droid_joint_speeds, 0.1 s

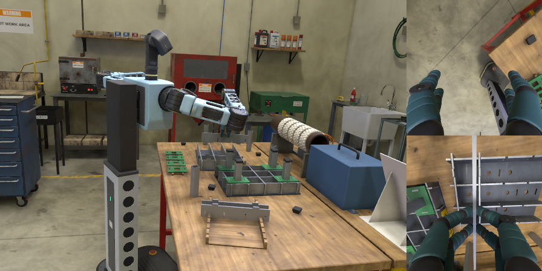R joints 71 41 -67 110 80 -103 6, 440 -135 187, 0 1 -100, 52 86 1, 0, tips 19 -7 130, 19 7 131, -19 7 131, -19 -7 131. L joints 81 118 -75 120 -83 95 -64, 273 508 232, 0 0 -100, 41 -91 0, 112, tips 19 66 131, 19 -66 131, -19 -66 131, -19 66 131. Torso joints 773. Base. Camera -640 -1457 619, 56 79 -25, 82 -56 6

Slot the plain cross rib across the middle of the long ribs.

[-0.01, -0.71, -0.21, -0.72, -0.28, 0.17, -0.01, 1.00, 0.000, 0.000, 0.000, 0.000, 0.000, 0.000, 0.000, 0.000, 0.000, 0.000, 0.000, 0.000, 0.00, 0.00, 0.00, 0.00, 0.00, 0.00, 0.00, 0.00, 0.000, 0.000, 0.000, 0.000, 0.000, 0.000, 0.000, 0.000, 0.000, 0.000, 0.000, 0.000, 0.000, 0.000, 0.000, 0.00]
